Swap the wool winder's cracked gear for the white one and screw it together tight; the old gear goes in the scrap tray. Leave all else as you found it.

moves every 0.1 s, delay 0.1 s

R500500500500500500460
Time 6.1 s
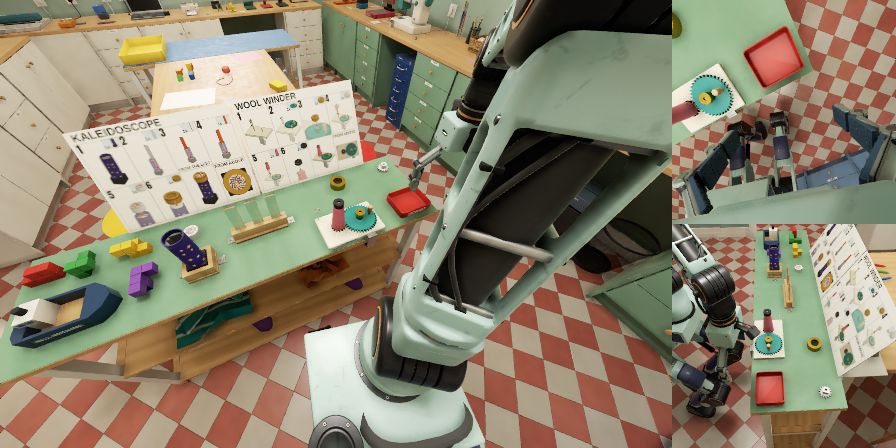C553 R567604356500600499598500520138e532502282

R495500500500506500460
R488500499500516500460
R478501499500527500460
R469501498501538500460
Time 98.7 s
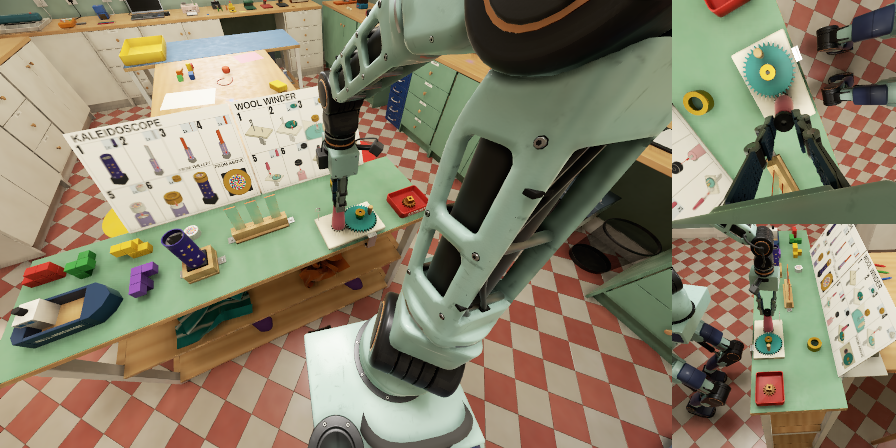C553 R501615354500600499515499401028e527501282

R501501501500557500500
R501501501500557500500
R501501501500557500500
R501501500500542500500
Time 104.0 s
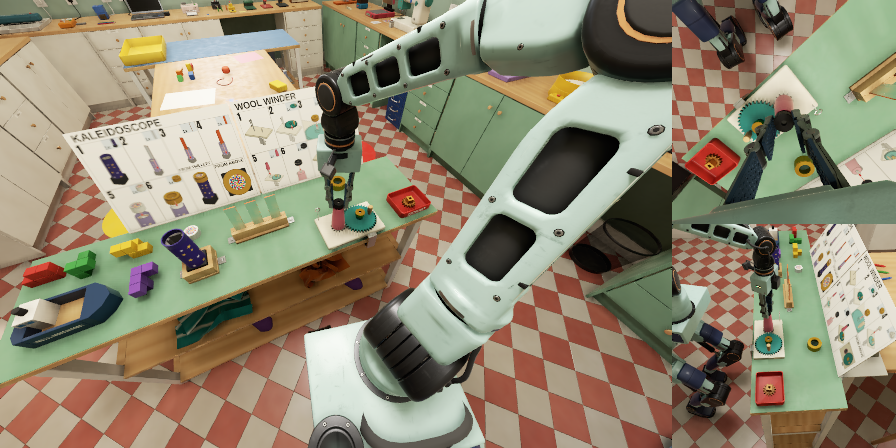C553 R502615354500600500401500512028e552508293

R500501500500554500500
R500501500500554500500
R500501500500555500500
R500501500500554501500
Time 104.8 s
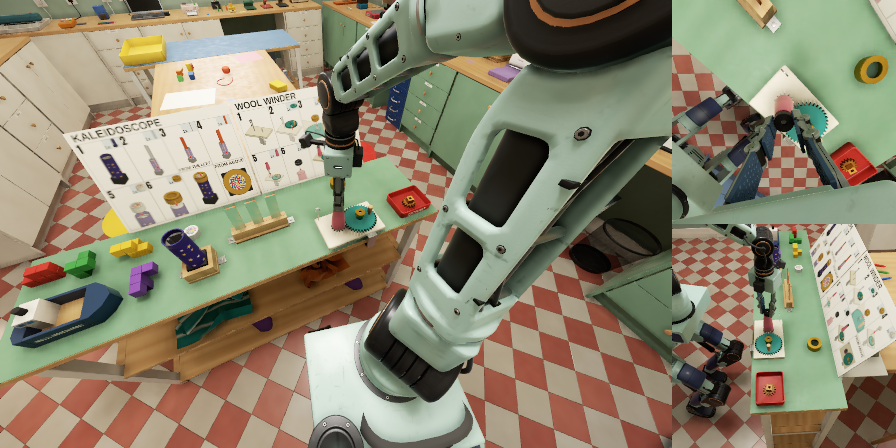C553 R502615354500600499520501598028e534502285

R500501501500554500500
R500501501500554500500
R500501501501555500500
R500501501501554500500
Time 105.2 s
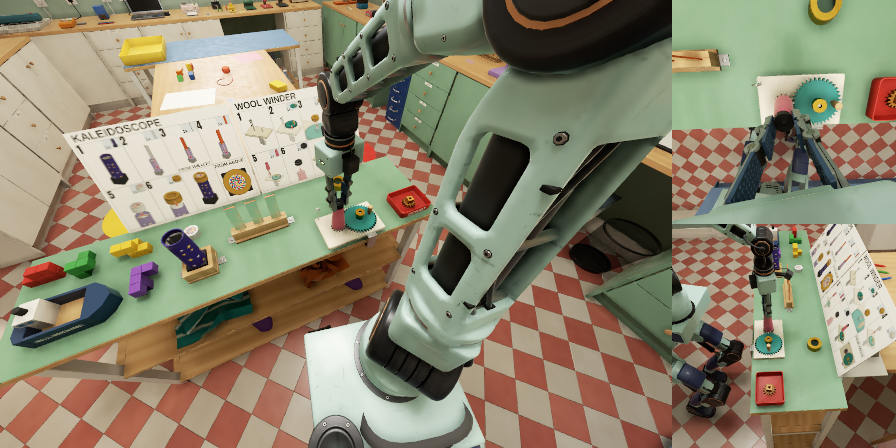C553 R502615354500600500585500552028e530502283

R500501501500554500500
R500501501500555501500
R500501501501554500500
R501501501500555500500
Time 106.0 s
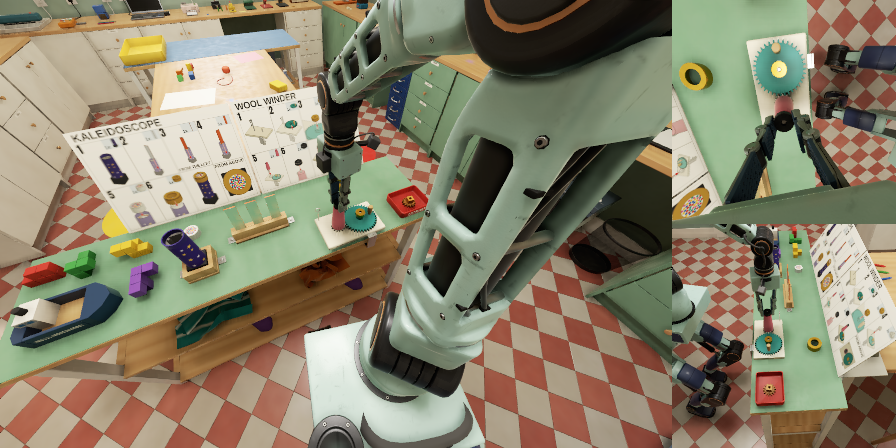C553 R502616354500600500545499411028e528501283

R501501501501543501500
R501501501500533500500
R501501501500529500500
R501501501501529500500
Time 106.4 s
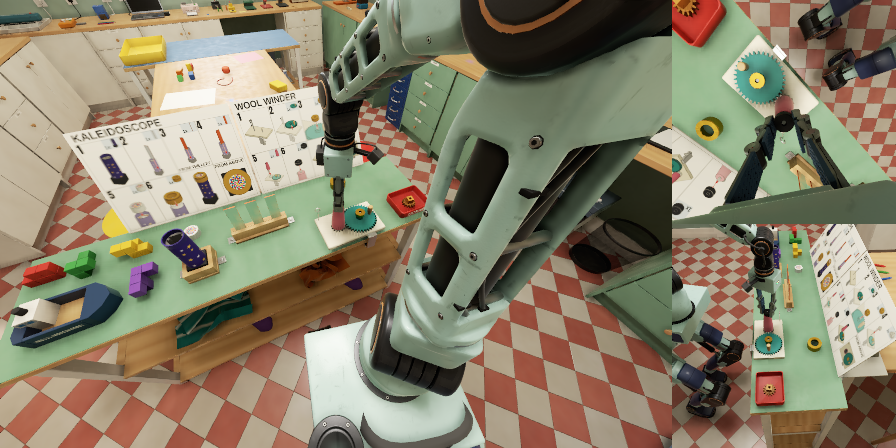C553 R502616354500600499487499401028e527501283

R500501501501529500500
R499501501500527500500
R500500501500517500500
hold
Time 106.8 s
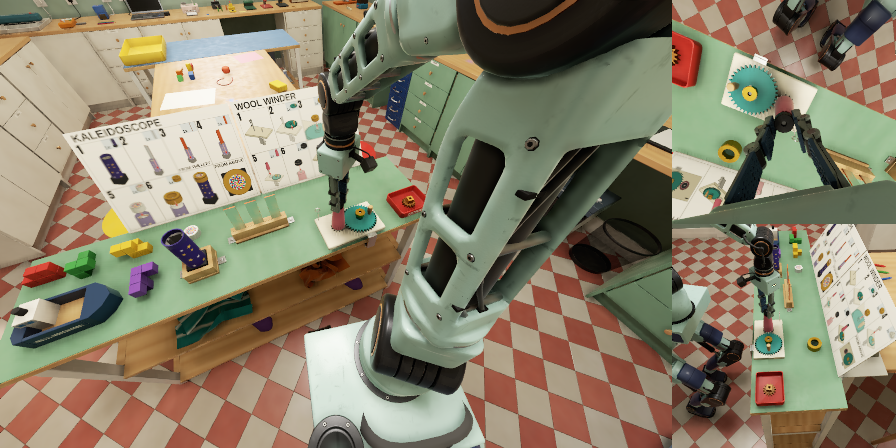C553 R502616354500600499451500413029e527501282

R500500501501502500500
hold
R500500501500503500500
R500500501500511500500
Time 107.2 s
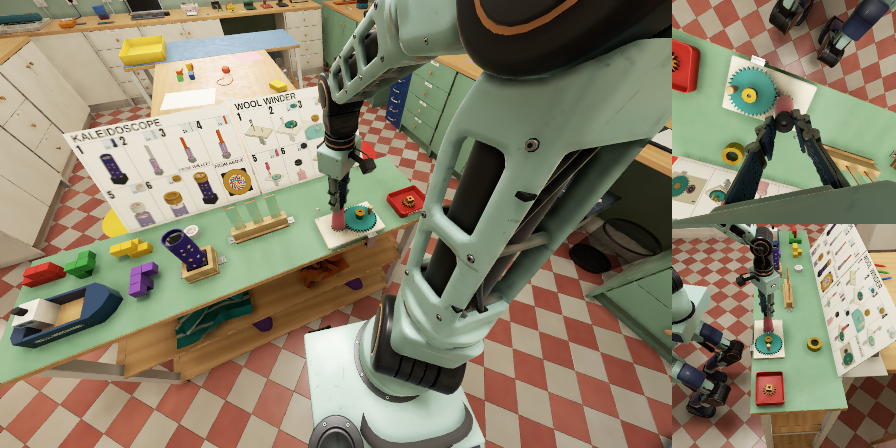C553 R502616354500600500448500414028e526501282

R500500501500519500500
R500500501501523500500
R500500501501522500500
R501500501500515500500
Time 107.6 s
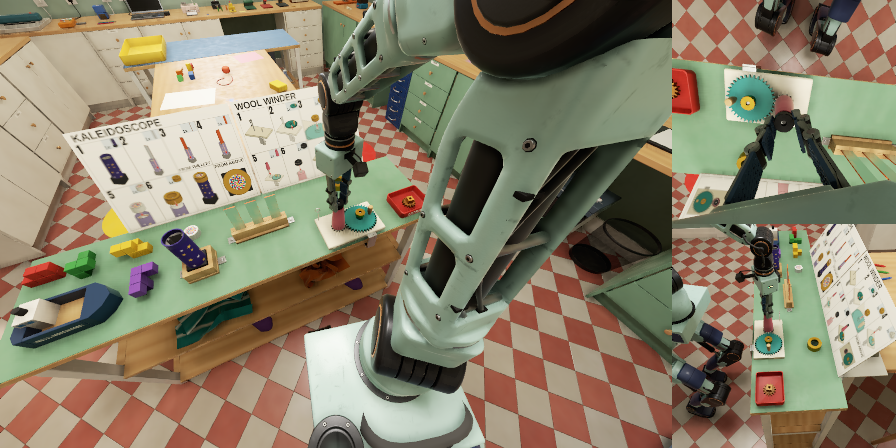C553 R502616354500600500428500431028e526501282

hold
hold
R501500500500501500522
hold
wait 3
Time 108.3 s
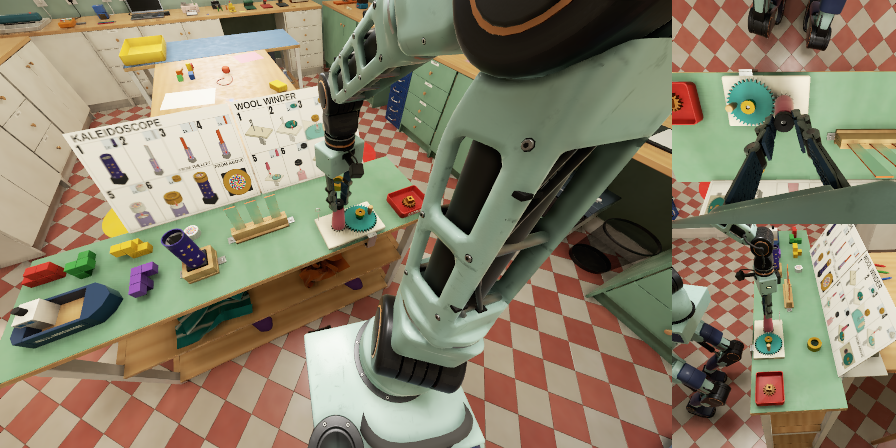C553 R502616354500600500422500437028e526501282

hold
R500500500
hold
R500498500500500500530
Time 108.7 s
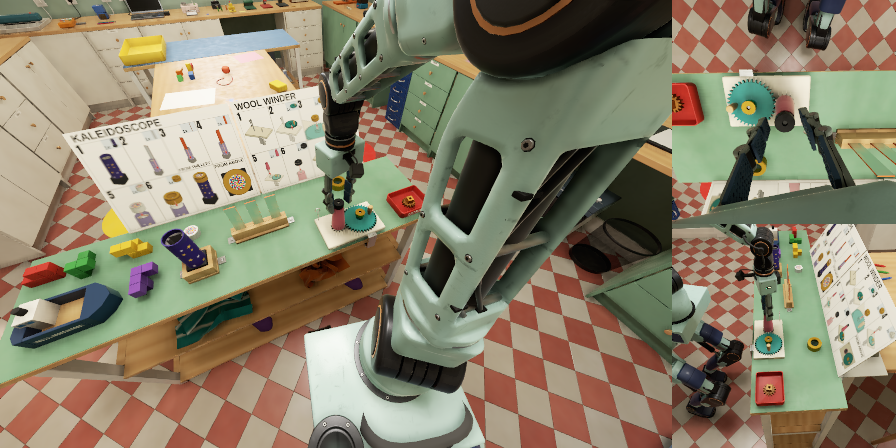C553 R502616354500600500422500438050e526501282

R500489500
R500477500
R500464499
R500455500
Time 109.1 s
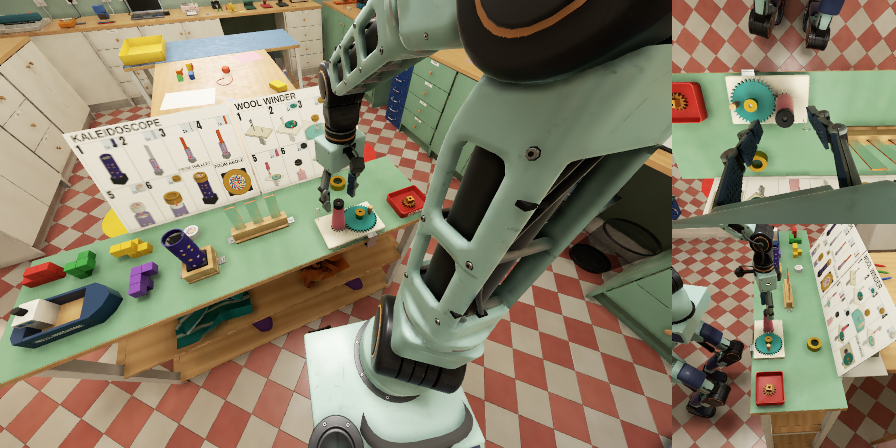C553 R502611354500600500422500438080e525501279

R499460500
R499472500
R500487500
hold
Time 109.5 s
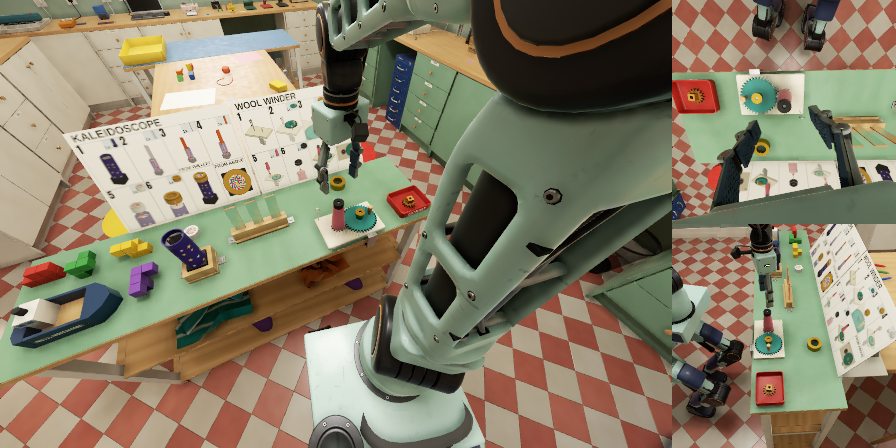C553 R502594354500600500422500438080e524500272

hold
hold
hold
hold
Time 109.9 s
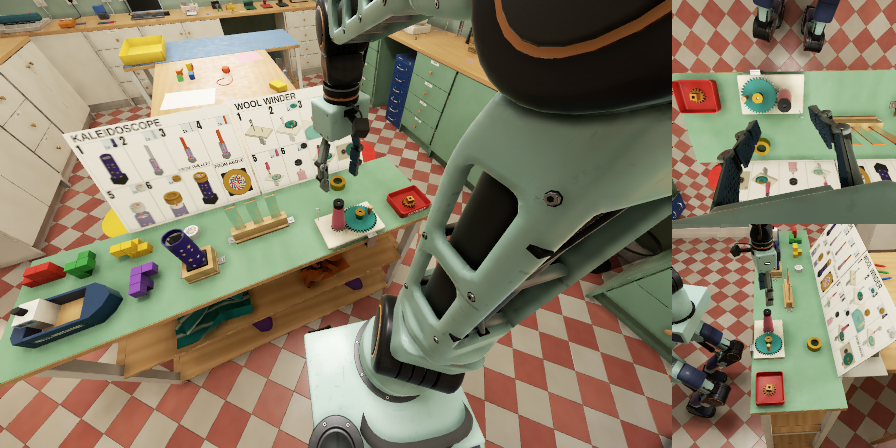C553 R502593354500600500422500438080e524500272

hold
hold
hold
hold
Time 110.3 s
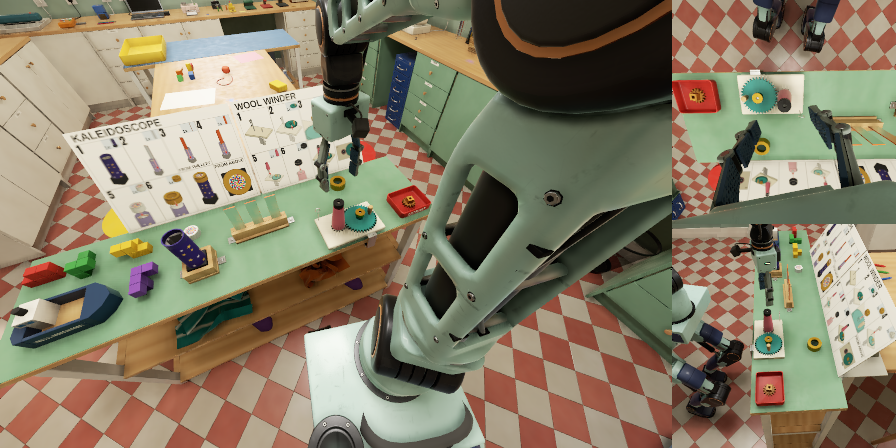C553 R502593354500600500422500438080e524500272

done
